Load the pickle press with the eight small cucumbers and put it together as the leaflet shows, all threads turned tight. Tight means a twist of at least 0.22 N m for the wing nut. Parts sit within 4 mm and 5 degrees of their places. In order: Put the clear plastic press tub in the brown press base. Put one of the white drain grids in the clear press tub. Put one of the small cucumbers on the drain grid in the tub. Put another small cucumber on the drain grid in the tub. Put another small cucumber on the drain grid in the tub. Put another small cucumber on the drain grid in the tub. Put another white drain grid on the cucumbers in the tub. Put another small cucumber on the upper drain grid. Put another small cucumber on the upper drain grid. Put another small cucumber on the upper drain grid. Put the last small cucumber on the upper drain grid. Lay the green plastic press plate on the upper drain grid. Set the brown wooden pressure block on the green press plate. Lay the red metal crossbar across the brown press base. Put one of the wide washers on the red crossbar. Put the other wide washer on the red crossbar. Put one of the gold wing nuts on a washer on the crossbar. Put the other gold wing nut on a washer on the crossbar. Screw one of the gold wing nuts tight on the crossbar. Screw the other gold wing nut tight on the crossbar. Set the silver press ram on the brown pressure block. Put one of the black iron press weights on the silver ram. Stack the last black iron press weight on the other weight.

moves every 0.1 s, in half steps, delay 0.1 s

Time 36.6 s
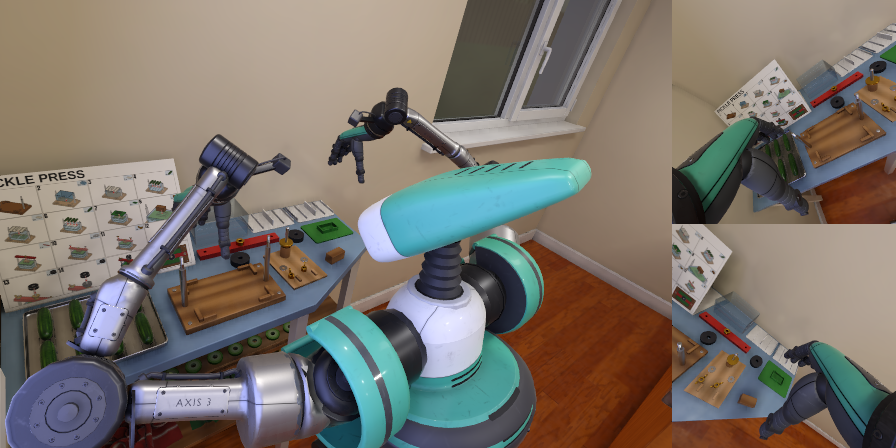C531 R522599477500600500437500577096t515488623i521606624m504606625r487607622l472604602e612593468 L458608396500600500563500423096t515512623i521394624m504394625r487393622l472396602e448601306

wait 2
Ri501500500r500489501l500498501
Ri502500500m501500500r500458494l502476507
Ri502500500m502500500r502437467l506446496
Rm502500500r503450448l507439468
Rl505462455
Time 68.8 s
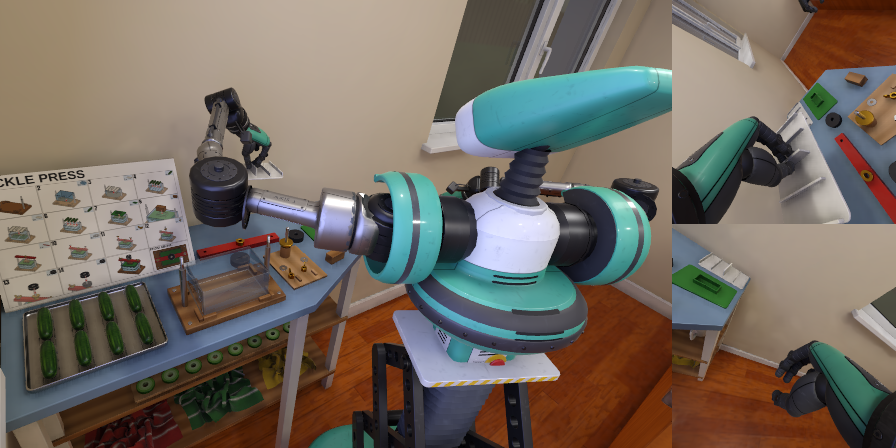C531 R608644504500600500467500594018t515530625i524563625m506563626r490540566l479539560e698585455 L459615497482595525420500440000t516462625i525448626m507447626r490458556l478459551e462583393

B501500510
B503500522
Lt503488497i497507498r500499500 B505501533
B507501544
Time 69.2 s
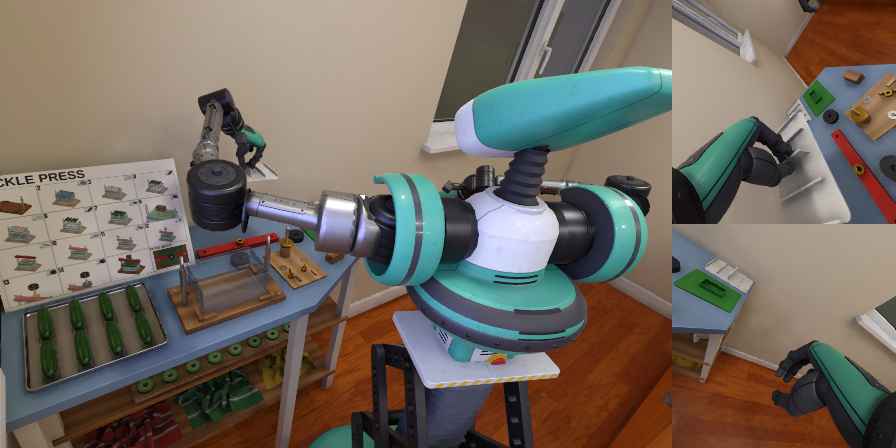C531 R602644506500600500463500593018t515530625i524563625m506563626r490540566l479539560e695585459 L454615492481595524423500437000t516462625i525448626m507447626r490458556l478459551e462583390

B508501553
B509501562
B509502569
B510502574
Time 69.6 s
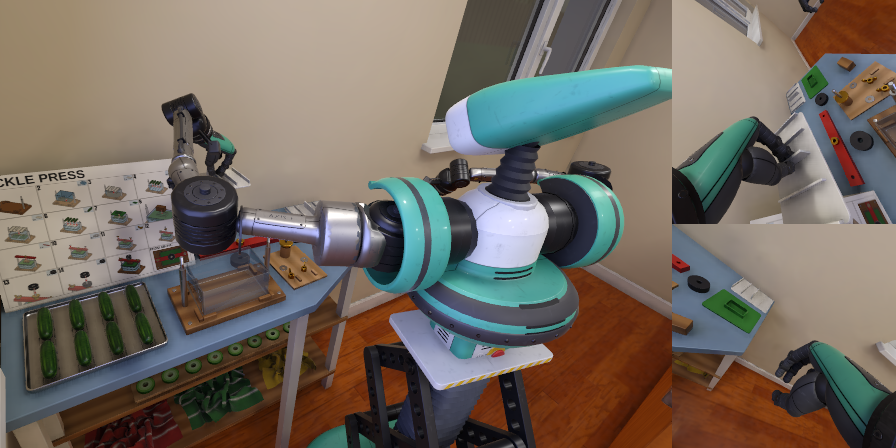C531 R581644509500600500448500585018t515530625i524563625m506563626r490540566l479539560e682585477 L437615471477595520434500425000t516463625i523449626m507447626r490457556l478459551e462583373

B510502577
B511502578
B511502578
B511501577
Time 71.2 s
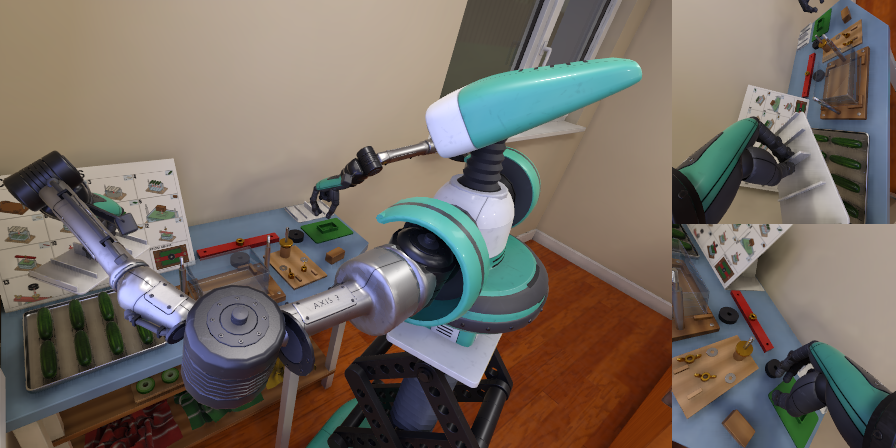C531 R512644495500600500410500544018t515530625i524563625m506563626r490540566l479539560e610585522 L411615385470595505485500401000t515463625i524450626m507447626r490457556l478459551e486583314

L515502515500508500500t503487496i499503499
L534504534500516500500
L553508555500524500500
L566510570500530500500
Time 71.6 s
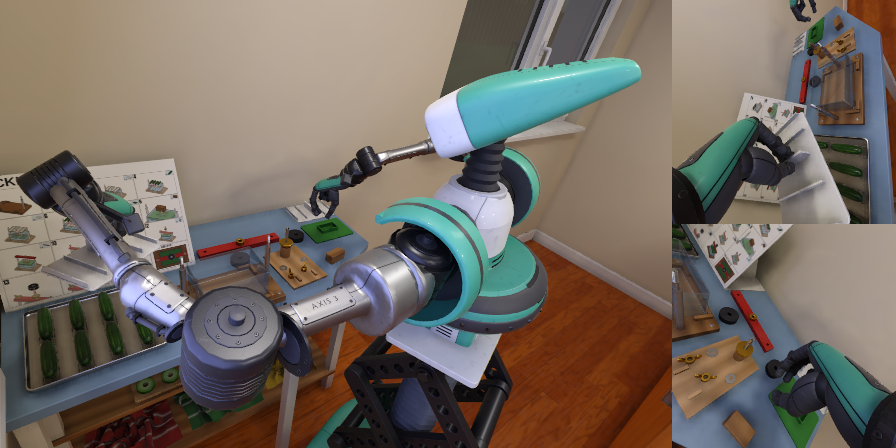C531 R512644494500600500410500544018t515530625i524563625m506563626r490540566l479539560e610585522 L417616392470595508474500403000t515463625i524449626m507447626r490457556l478459551e486583314

L572512576500534500500
L572514576500534500500
L572512578502534500500
L572512578502536500500e478496531
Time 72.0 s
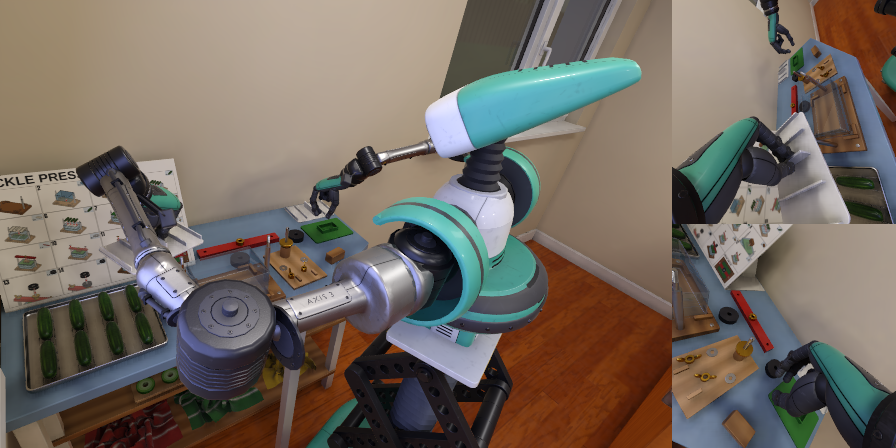C531 R512644494500600500410500544018t515530625i524563625m506563626r490540566l479539560e610585522 L431619406472595514454500411000t515463625i524449626m507447626r490457556l478459551e484583316

L572512578500536500500e478492533
L570512576500536500500
L564522571500536500500
L557532561502534500500
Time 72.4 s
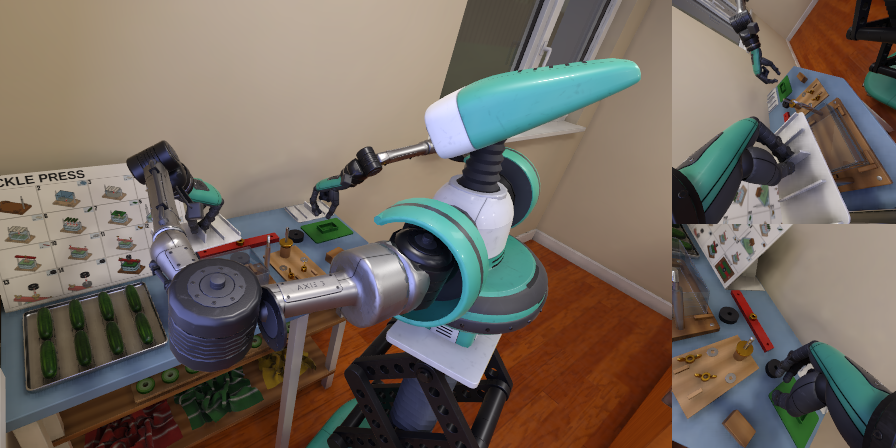C531 R512644494500600500410500544018t515530625i524563625m506563626r490540566l479539560e610585523 L446622423477595521432500427000t515463625i524449626m507447626r490457556l478459551e479583324

L547550547502524500500
L534566536500512500500
L521580523500506498500
L511584511
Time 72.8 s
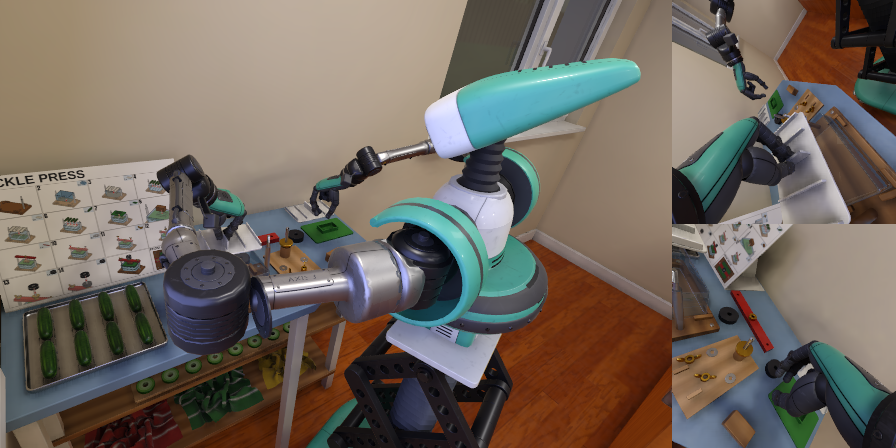C531 R512644494500600500410500544018t515530625i524563625m506563626r490540566l479539560e610585523 L456634433481595524421500438000t515463625i524449626m507447626r490457556l478459551e475586331

L504572502e500516502
L500552498e500510502
L500526498e500502500
Le500502500
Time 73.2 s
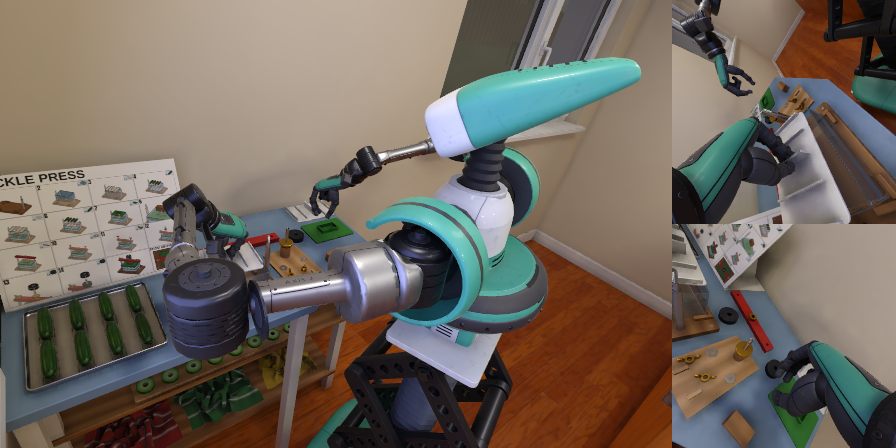C531 R512644494500600500410500544018t515530625i524563625m506563626r490540566l479539560e610585522 L456648434482595525421501439000t515463625i524449626m507447626r490457556l478459551e475590333

hold
hold
hold
hold
L506504496504492498500
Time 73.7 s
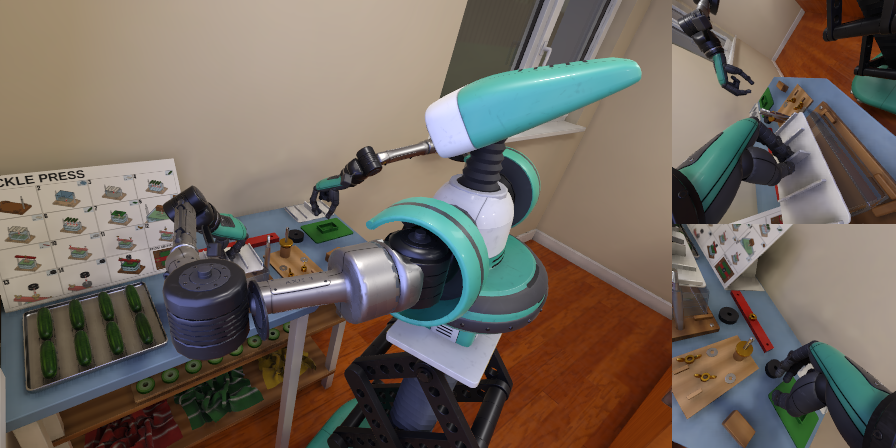C531 R512644494500600500410500544018t515530625i524563625m506563626r490540566l479539560e610585522 L456648434482595525421501439000t515463625i524449626m507447626r490457556l478459551e475590333

L512508493506488496500
L510510493504492496500
L504508496
L502516500
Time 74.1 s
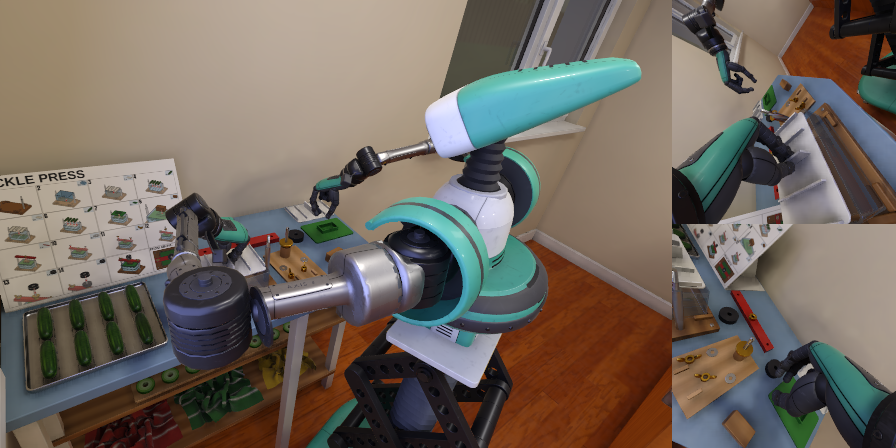C531 R512644494500600500410500544018t515530625i524563625m506563626r490540566l479539560e610585522 L458650433482595526425504434000t515463625i524449626m507447626r490457556l478459551e476591330

L500526500
L500520500
hold
hold
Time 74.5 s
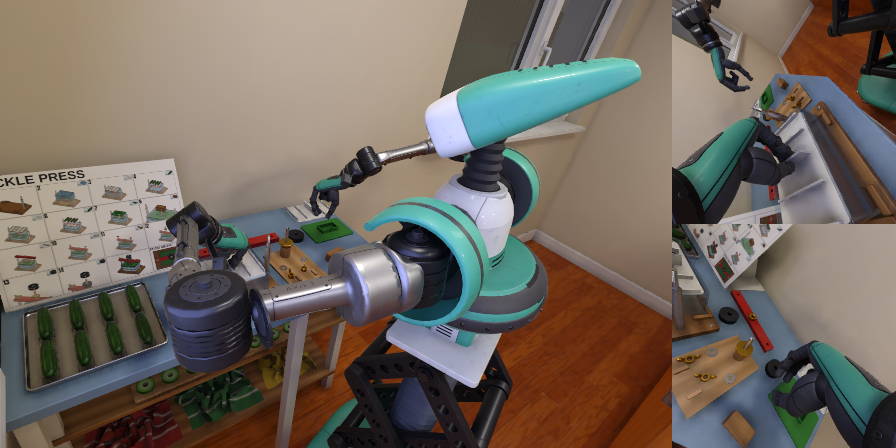C531 R512644495500600500410500544018t515530625i524563625m506563626r490540566l479539560e610585522 L458654433483595526425504434000t515463625i524449626m507447626r490457556l478459551e476592330

hold
hold
L500518500
L500540500
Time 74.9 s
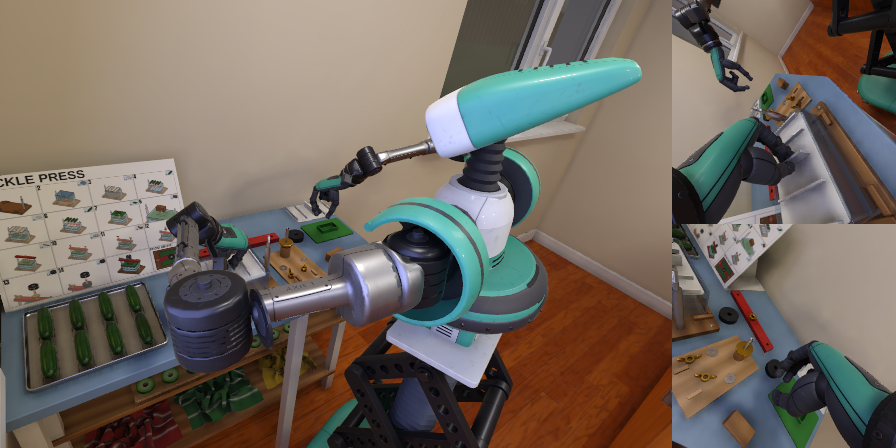C531 R512644494500600500410500544018t515530625i524563625m506563626r490540566l479539560e610585522 L458654433482595526425504434000t515463625i524449626m507447626r490457556l478459551e476592330

L502554500
L502556500
L500554500t502487496i500503499
L500544498e498510508
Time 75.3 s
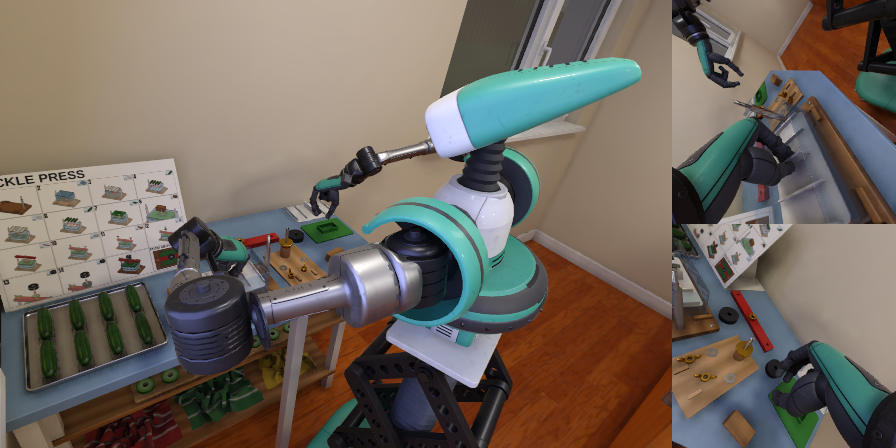C531 R512644494500600500410500544018t515530625i524563625m506563626r490540566l479539560e610585522 L458664433483595526425504434000t515463625i524449626m507447626r490457556l478459551e476596332

L502524500e498502506
L500506500t501490497m499503498
L500502500500498500500t500497499i499501500m500501500
Lt500501500i500499500m500499500
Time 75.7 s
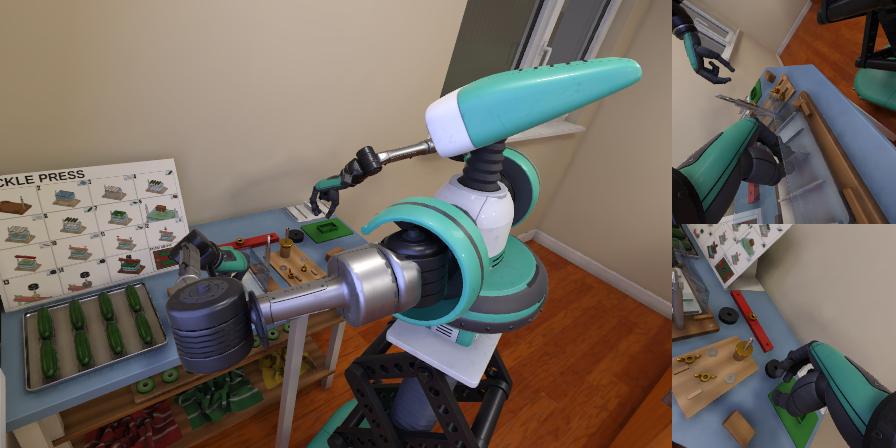C531 R512644494500600500410500544018t515530625i524563625m506563626r490540566l479539560e610585522 L458670433482595527425504434000t515463625i525449626m506447626r490457556l478459551e475597334

Lt500501500i500498500
Lt501502500i500498500m500498500
Lt501502500i500497501m500497500
Lt501505500i499493501m500494500r500501501l500501501
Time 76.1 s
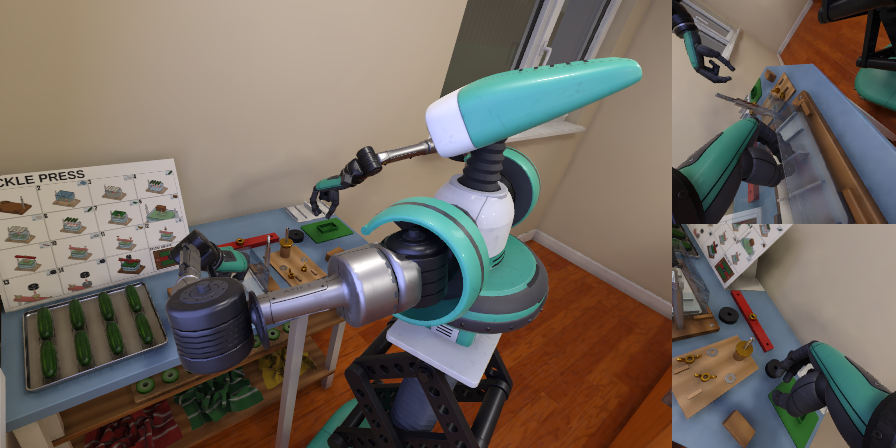C531 R512644494500600500410500544018t515530625i524563625m506563626r490540566l479539560e610585522 L458671433482595526425505434004t515465625i524447626m507445626r490457556l478459551e475597333

Li500489501m500494500r500500503l501502503
Lt499502499i500491500r500501504l500502505
Li500497498r500503505
Lr500503504l500500502
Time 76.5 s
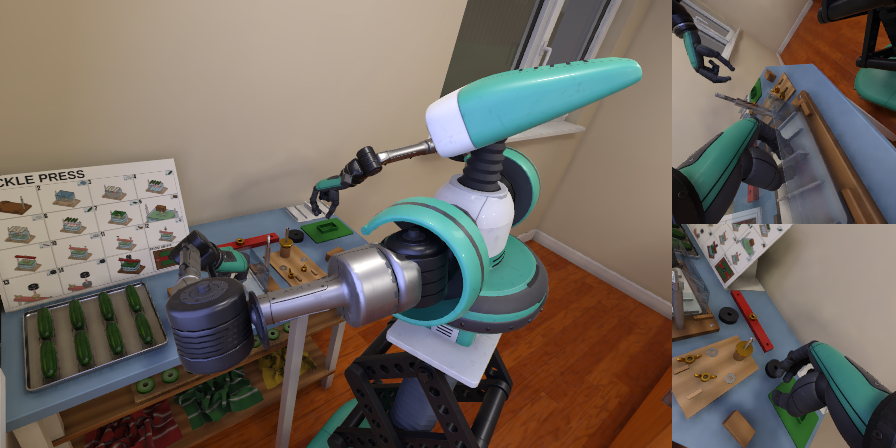C531 R512644494500600500410500544018t515530625i524563625m506563626r490540566l479539560e610585522 L458671433482595526425505434016t516469625i524437627m507439626r490458559l479461554e475597333

Lt500499500i500502499r500502504l500499503
Li500501500r500500502
Lr500500502l500500502
Ll501500501
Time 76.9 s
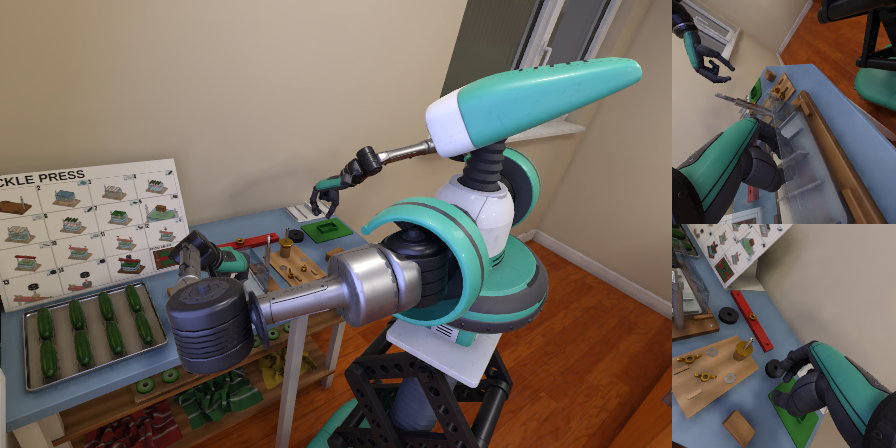C531 R512644494500600500410500544018t515530625i524563625m506563626r490540566l479539560e610585522 L458671433482595526425505434015t515468624i524438625m507438626r490461564l478460558e475597333

Lr500499502l501501502
hold
L502496500
L502478500
L500454498
L500426498
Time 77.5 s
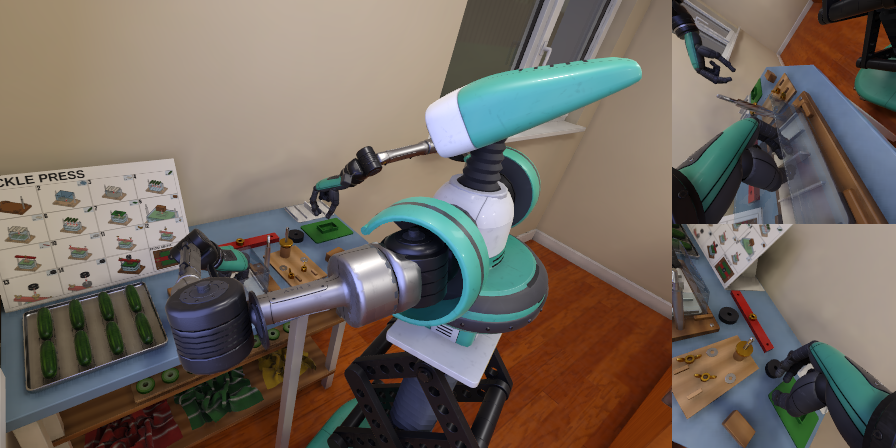C531 R512644494500600500410500544018t515530625i524563625m506563626r490540566l479539560e610585522 L458669433482595526425505434014t515468625i524439625m507438626r490460566l479461560e475597333

L502410492t500503500i500498500m500498499
L504416466498502498500t500508500i500492500m500493499
L504434436496504498500t500512500i500488500m500489500
L497456416494506498500
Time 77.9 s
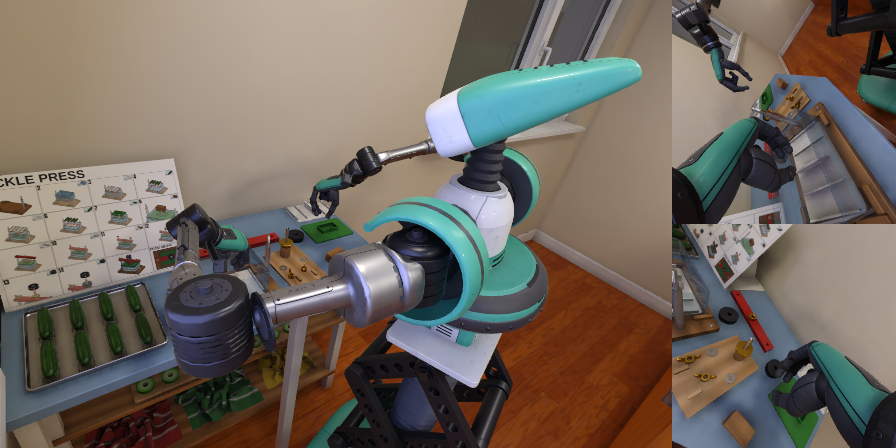C531 R512644495500600500410500544018t515530625i524563625m506563626r490540566l479539560e610585522 L459652430483595526425504434020t515470625i524436625m507436625r490460566l479461560e477592327

L483474409494506498500
L452484421494504498500
L422490438496504498500e498492502
L407492455496504498500e483492523
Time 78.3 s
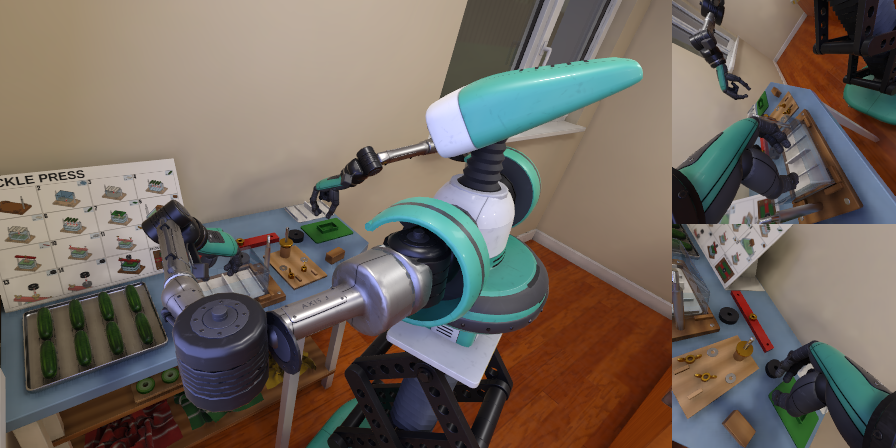C531 R512644494500600500410500544018t515530625i524563625m506563626r490540566l479539560e610585522 L454645412484596523423502437038t515480624i524427625m507427626r490460566l479461560e483589317

L402494463
L402504465496502500500
L406516465494502500500
L420538470
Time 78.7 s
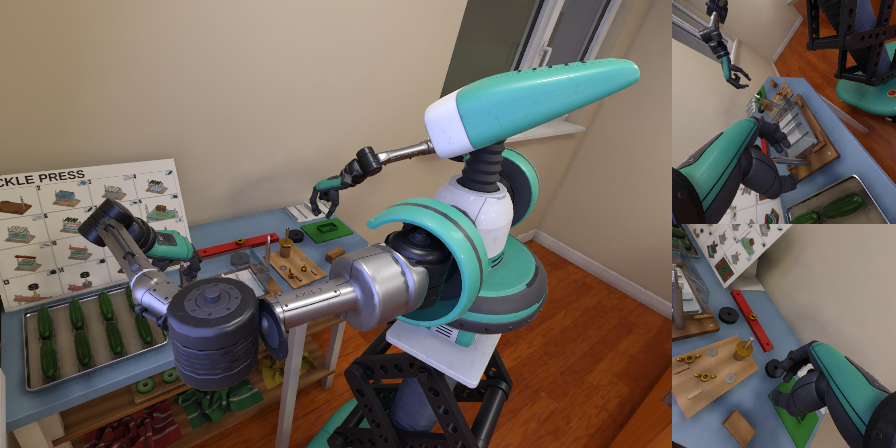C531 R512644495500600500410500544018t515530625i524563625m506563626r490540566l479539560e610585523 L431645402485597521421501439038t515480624i524427625m507427626r490460566l479461560e477589327

L437558477498502500500
L457574484
L473580491498500502500
L488570497
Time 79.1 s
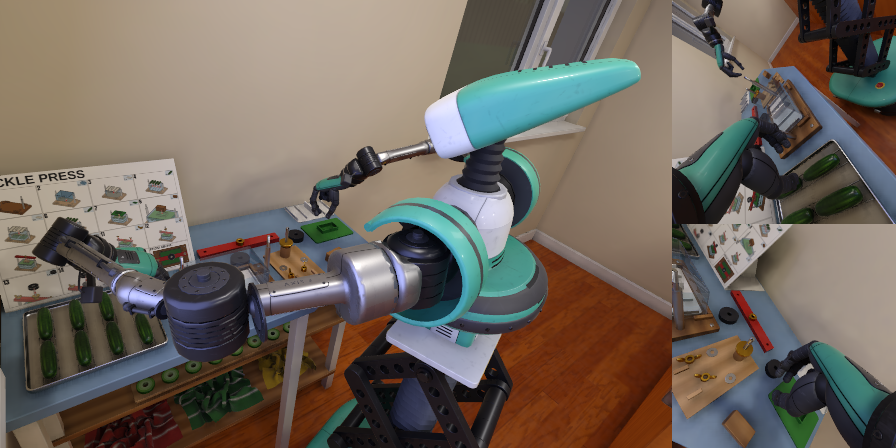C531 R512644494500600500410500544018t515530625i524563625m506563626r490540566l479539560e610585523 L419655398486597520420501440038t515480624i524427625m507427626r490460566l479461560e474593335

L496552498
L500528500
hold
L502500500
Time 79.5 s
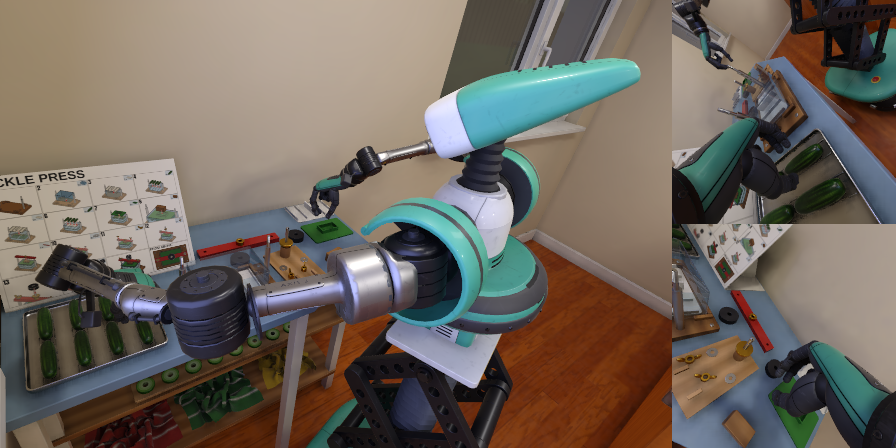C531 R512644494500600500410500544018t515530625i524563625m506563626r490540566l479539560e610585523 L418667397485597519421500439038t515480624i524427625m507427626r490460566l479461560e473598339

hold
hold
hold
L502512500e496498506
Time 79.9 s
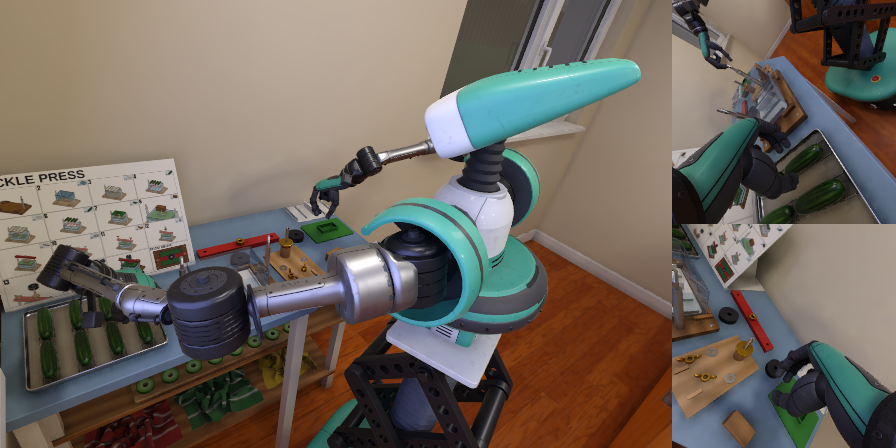C531 R512644494500600500410500544018t515530625i524563625m506563626r490540566l479539560e610585523 L418667397485597519421500439038t515480624i524427625m507427626r490460566l479461560e473598339

L504524502500502500500
L506530502500504500500
L504534500
L502532500
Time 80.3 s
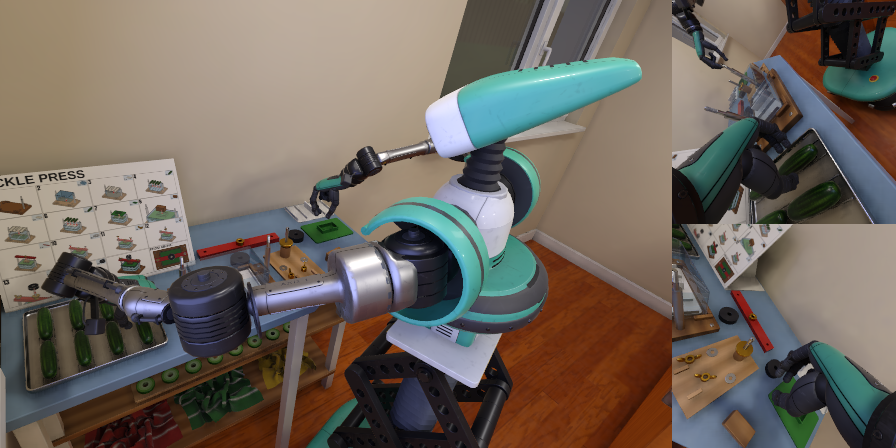C531 R512644494500600500410500544018t515530625i524563625m506563626r490540566l479539560e610585522 L419673397486597519420500441038t515480624i524427625m507427626r490460566l479461560e473599341

L502524502
L500514500
hold
hold
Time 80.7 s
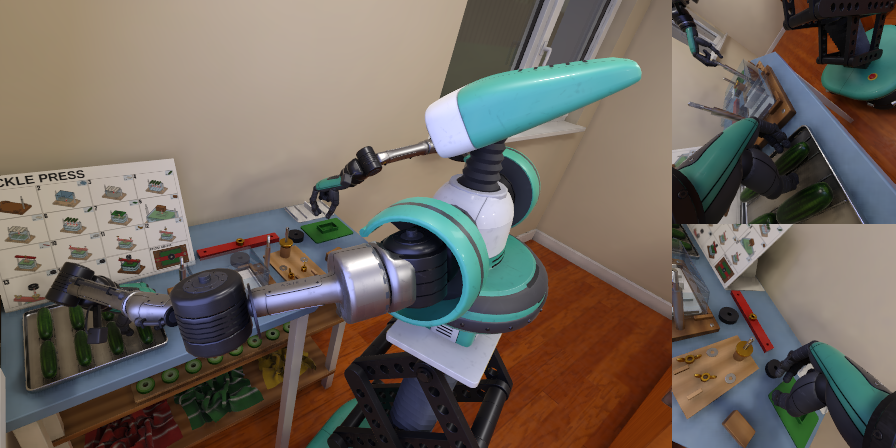C531 R512644494500600500410500544018t515530625i524563625m506563626r490540566l479539560e610585522 L419677397486597519420500441038t515480624i524427625m507427626r490460566l479461560e473601342

Lt500496500i500503500m500503500
Lt500494500i500505500m500506500
Lt500494500i500505500
Lt500495500i500505500m500506500
Lt500496500i500505500m500506500
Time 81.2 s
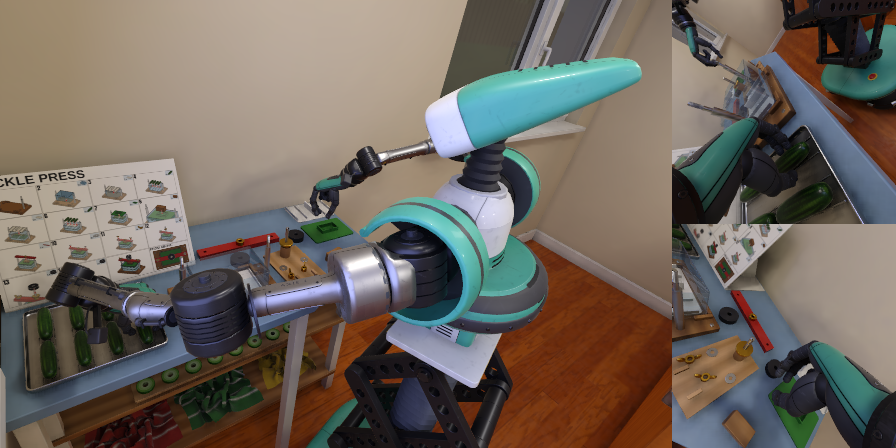C531 R512644494500600500410500544018t515530625i524563625m506563626r490540566l479539560e610585522 L419677397486597519420500441028t515475625i524431625m507432626r490460566l479461560e473601342

Lt500498500i500505500m500501500
Lt500500499i500503500
Lt500494498i499501499m500503498r500500499l500500499
Lt501489498i499503499m499506498r500500497l500500498
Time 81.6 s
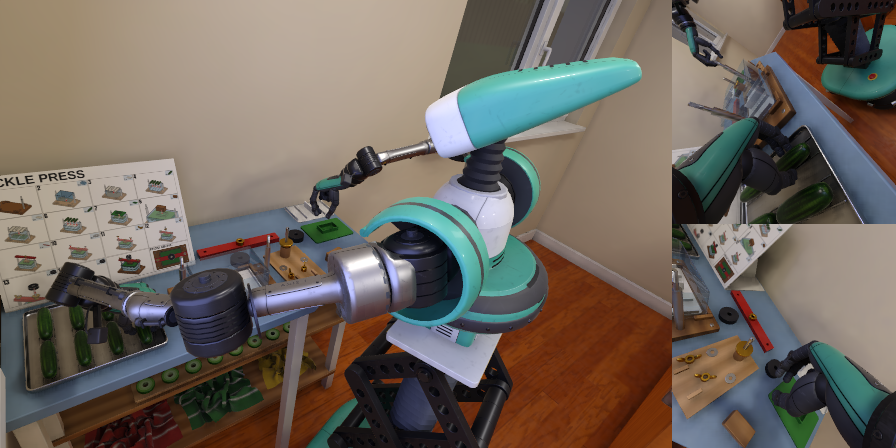C531 R512644494500600500410500544018t515530625i524563625m506563626r490540566l479539560e610585522 L419677397486597519420500441025t515474624i524435626m507434626r490460566l479461560e473601342

Lt501488498i499504499m499507498l501500497
Lr500500497
Lm500506498r500500497l501500497
hold
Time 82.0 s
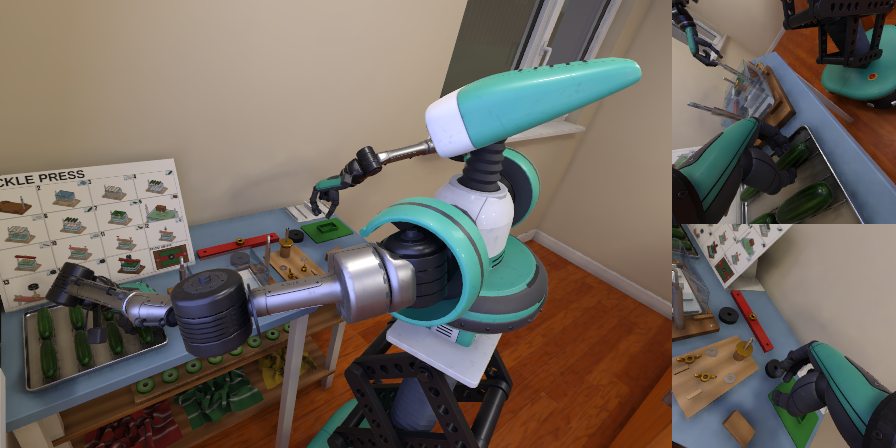C531 R512644494500600500410500544018t515530625i524563625m506563626r490540566l479539560e610585522 L419677397486597519420500441022t515472624i524435626m506435626r490460563l479461557e473601342

Lr500500497l500500498
Lr500500497l500500498
L500494500
L500476500r499499497l500499498
L500452500
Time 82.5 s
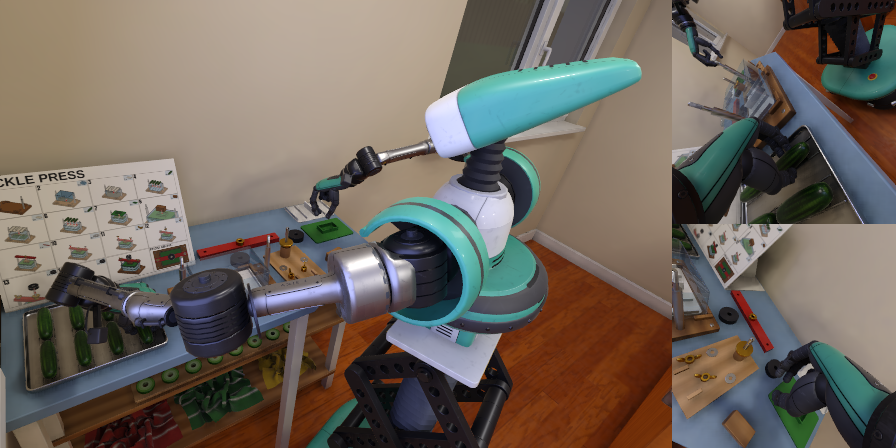C531 R512644494500600500410500544018t515530625i524563625m506563626r490540566l479539560e610585522 L419676397486597519420500441022t515472625i524435626m506435626r491460559l479461554e473601342

L500428500
L502414500r500499499l500499499
L502408500e503462478
L500408500e501462484
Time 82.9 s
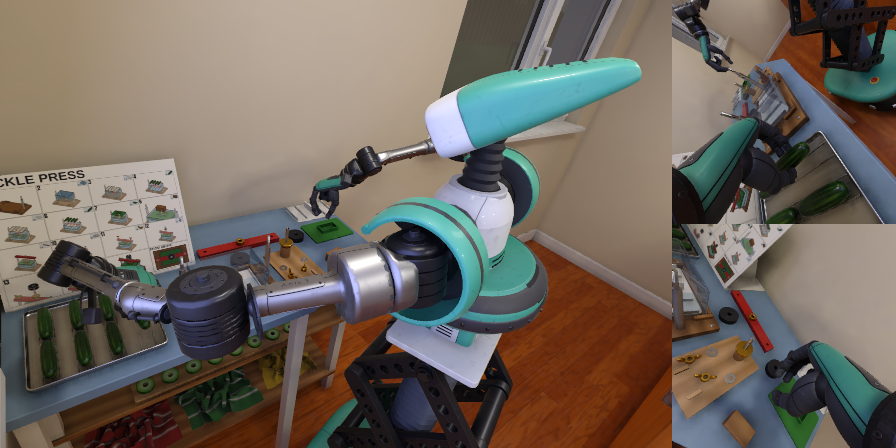C531 R512644494500600500410500544018t515530625i524563625m506563626r490540566l479539560e610585522 L419663397485597519420500441022t515472625i524435626m506435626r490459557l479460552e474596337

L502408502t500490497r500499499l500499499e503466486
L508410506
L521416521494500508500
L540428540487500517500
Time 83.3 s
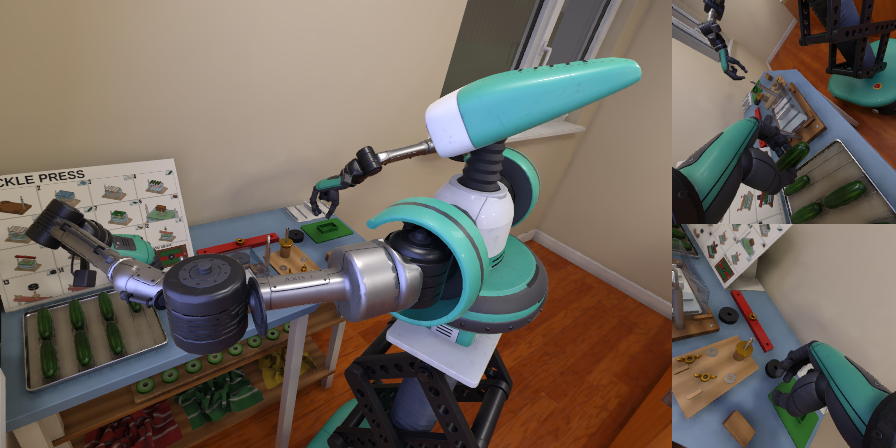C531 R512644495500600500410500544018t515530625i524563625m506563626r490540566l479539560e610585522 L419643398485597519420500441022t515472624i524435626m506435626r490458556l478458551e474588334

L557444557481500523500
L568460568479502527500
L572470574478502529500e497474510
L572474574478500531500e493472520
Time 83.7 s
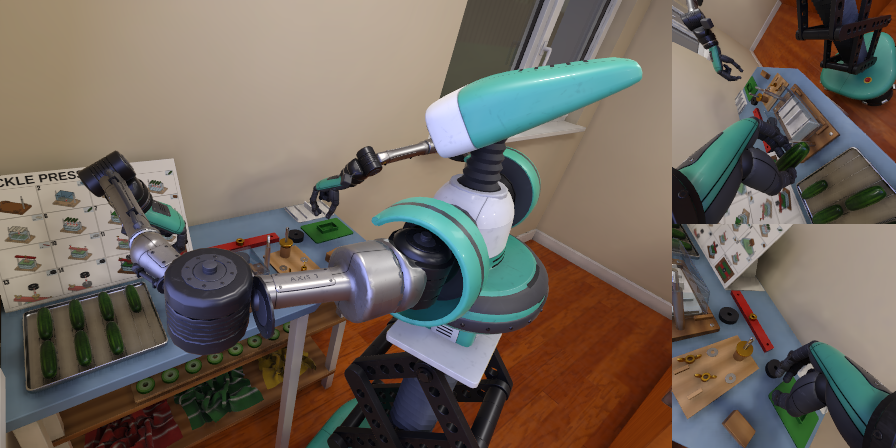C531 R512644494500600500410500544018t515530625i524563625m506563626r490540566l479539560e610585522 L432630411467594506422476443022t515472624i524435626m506435626r490458556l478458551e475582331

L570482570480500531500e488476535
L564500563479500527500e485482547
L545532546487500519500e488496537
L526566527494500508500e493512518
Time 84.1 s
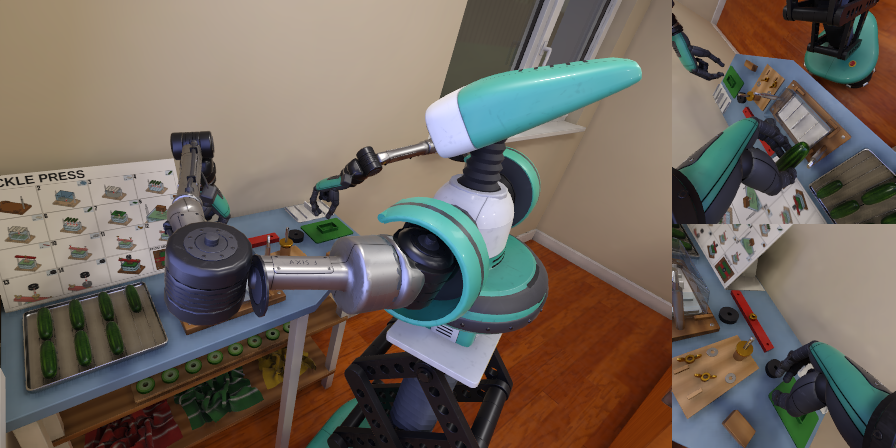C531 R512644494500600500410500544018t515530625i524563625m506563626r490540566l479539560e610585523 L444627423449586493429453448022t515472624i524435626m506435626r490458556l478458551e473578337

L511586509
L504590502
L500592500
L500588500
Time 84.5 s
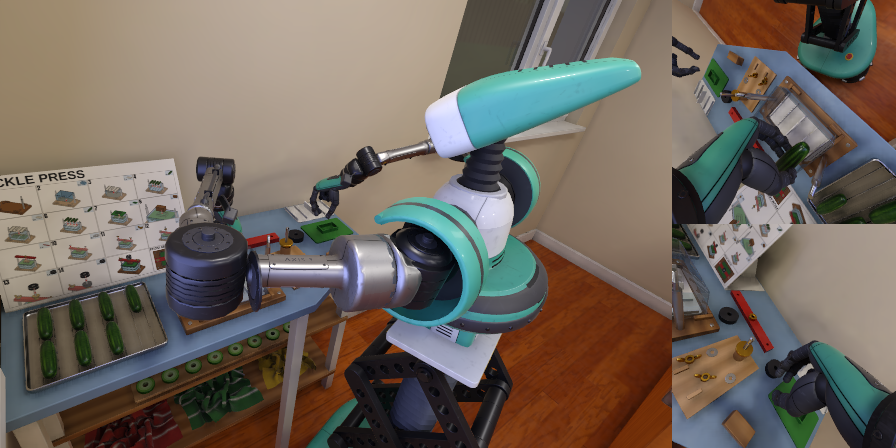C531 R512644494500600500410500544018t515530625i524563625m506563626r490540566l479539560e610585523 L447644426446583491431449449022t515472624i524435626m506435626r490458556l478458551e472582340

L502574500
L500554498e498512506
L500528498
hold
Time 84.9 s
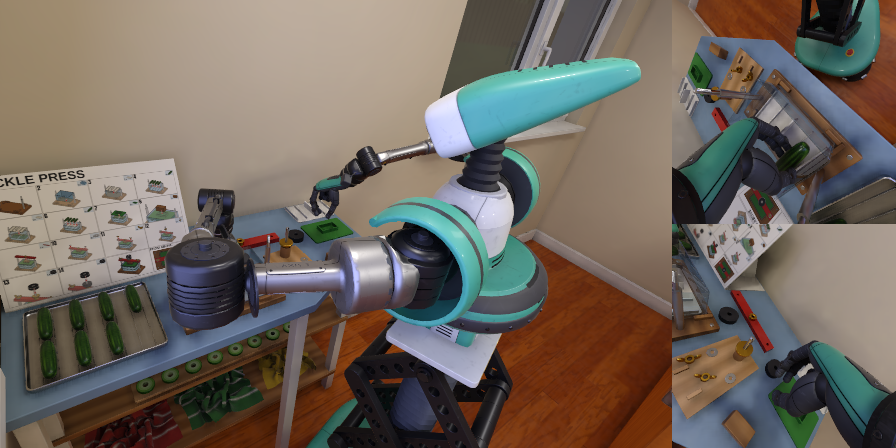C531 R512644495500600500410500544018t515530625i524563625m506563626r490540566l479539560e610585522 L447660426446583491430449449022t515472624i524435626m506435626r490458556l478458551e472588342

hold
hold
hold
L498510498
L496520496498502502500t499491498i500505498r499499500
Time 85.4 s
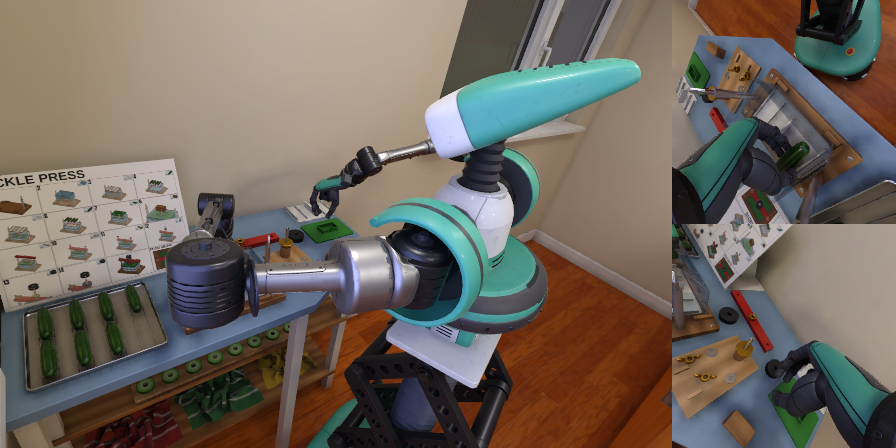C531 R512644494500600500410500544018t515530625i524563625m506563626r490540566l479539560e610585523 L448661426446583491430449449022t515472624i524435626m506435626r490458556l478458551e472588342

L498526496
L500522498
L500512500
L500504500t501493498i499503499m500504498
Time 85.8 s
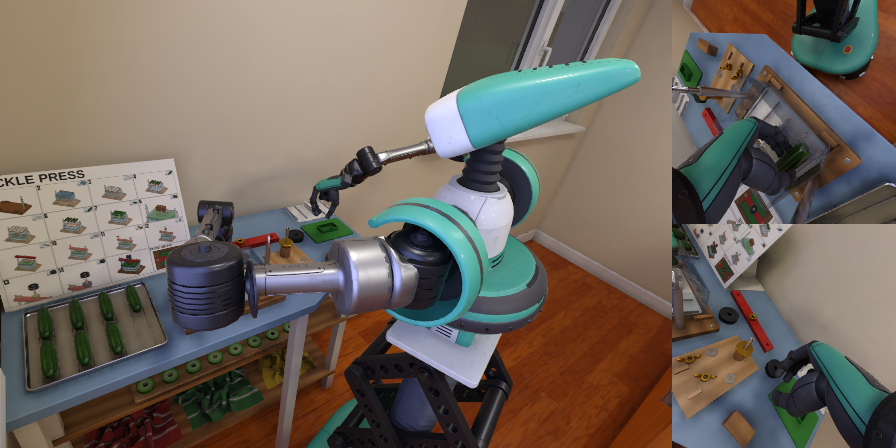C531 R512644494500600500410500544018t515530625i524563625m506563626r490540566l479539560e610585523 L447666426445583491430448450022t514472624i524436625m506435626r489457556l478458551e471590343

Lt500497500i500501500m500501500
Lt500501500i500499500m500499500
Lt500501500i500499500m500499500
Lt500502500i500498500m500498500
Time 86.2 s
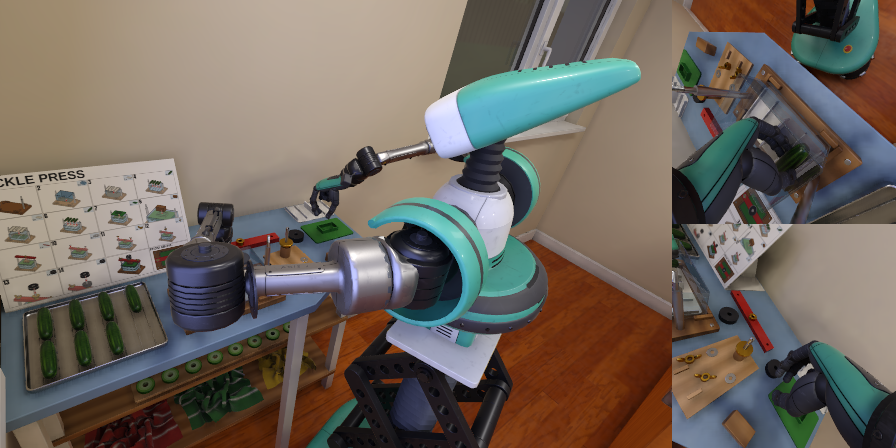C531 R512644494500600500410500544018t515530625i524563625m506563626r490540566l479539560e610585523 L447666426445583491430448450025t514474625i524434625m507434626r489457556l478458551e471590343

Lt500502500i500497500m500498500
Li500498500
Lm500498500r500501502l500501501
hold
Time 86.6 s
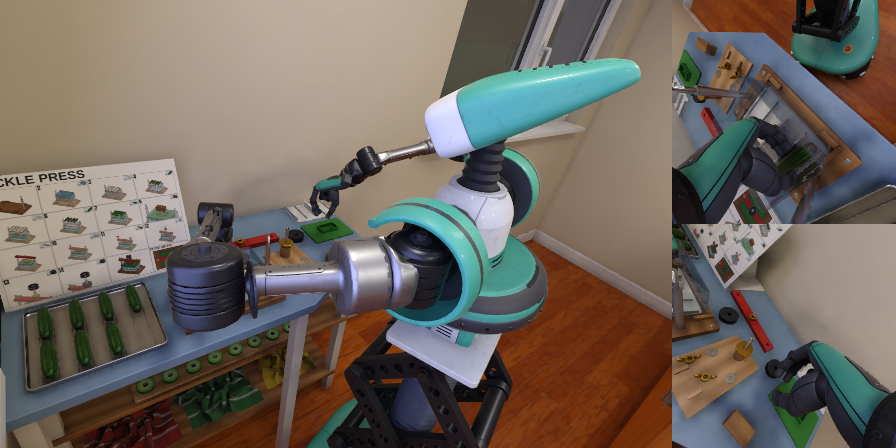C531 R512644494500600500410500544018t515530625i524563625m506563626r490540566l479539560e610585523 L447666426445583491430448450029t514476624i524432625m507432626r489457556l478458551e471590343

Ll500500501
Lr500500501l501500501
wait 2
L498494502498498496500t501494500i500504501m500506500r500502508l501502507
L496490504495496490500i500509501
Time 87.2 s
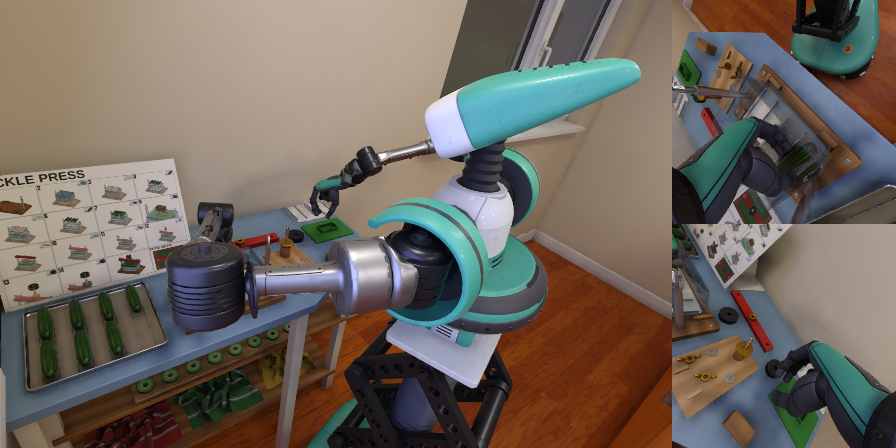C531 R512644494500600500410500544018t515530625i524563625m506563626r490540566l479539560e610585523 L447666426445583491430448450030t514476624i524432625m507431626r490458559l478459553e471590343

L494490504493494482500t501494500i500505500m500506499
L492494504489492477500t501495500i500506499m500506499
L492498506489492475500t500496500
L494500506491492478500t500498500i499502500m500501500
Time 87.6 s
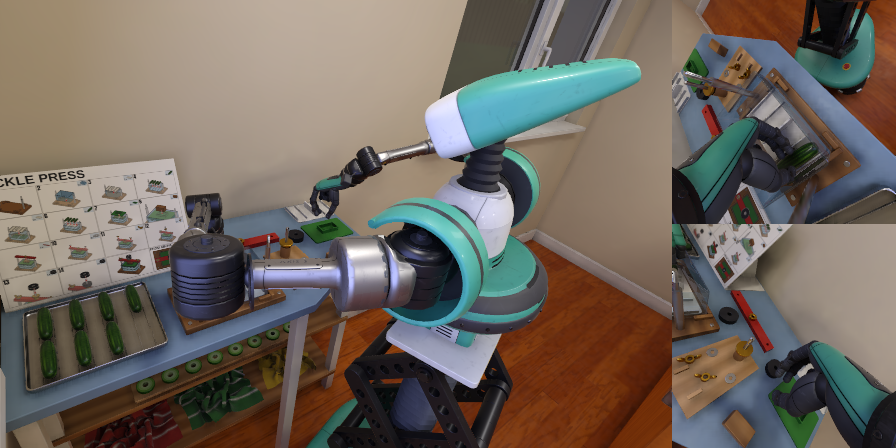C531 R512644494500600500410500544018t515530625i524563625m506563626r490540566l479539560e610585523 L446665426458589483426455450014t515468625i524440625m507439625r490460566l479461559e470590347

L496506504493494486500t501494498i499504499m500502499r500500498l500500499
L498510502t500498499i499500500m500501500r501500500l501500500
L500508500t500495498i500502499m500503499r500500499l500500499
Lt500493498i500502499m499504499r500500497l501500497
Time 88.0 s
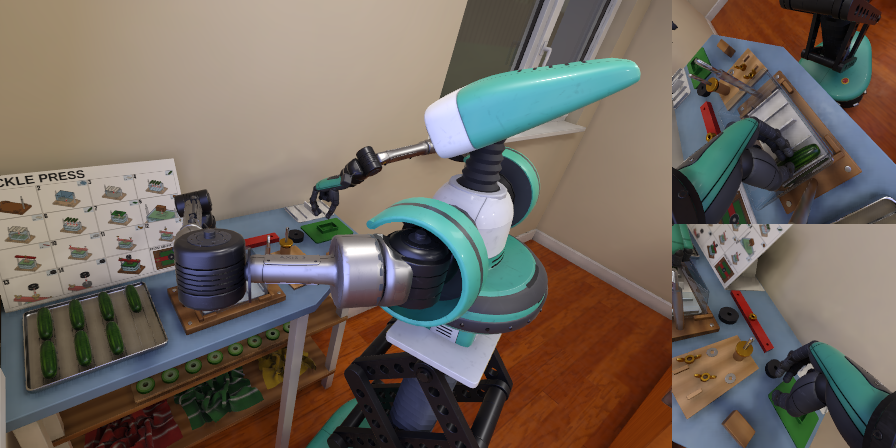C531 R512644495500600500410500544018t515530625i524563625m506563626r490540566l479539560e610585523 L445666427466591478424459449007t515464623i523442625m507441625r490460565l479461559e470591353

Li500503499
Lr500500497
Lt500508502i500496501m500497501r500500503l500500503
Lt499508503i501496502m501496502r500500502
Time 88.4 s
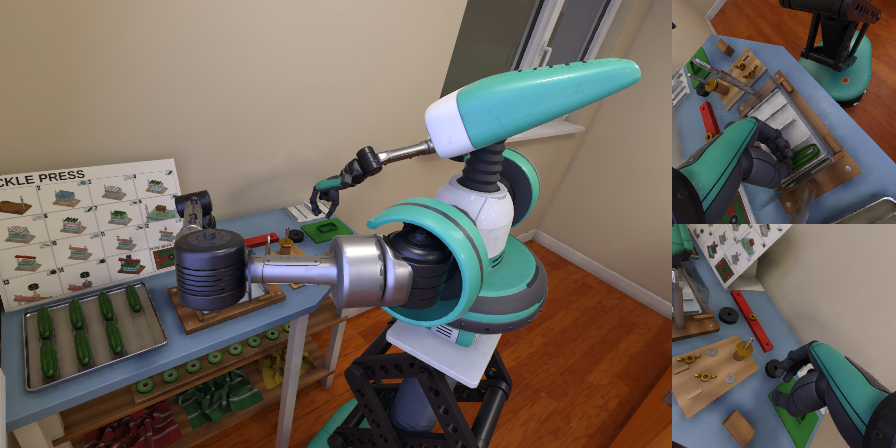C531 R512644494500600500410500544018t515530625i524563625m506563626r490540566l479539560e610585523 L445667427466591478424459449000t516458622i523445624m506445624r490460562l479461556e470591353

Lr500500502
Lt500502501r500500501
L500502500
hold
hold
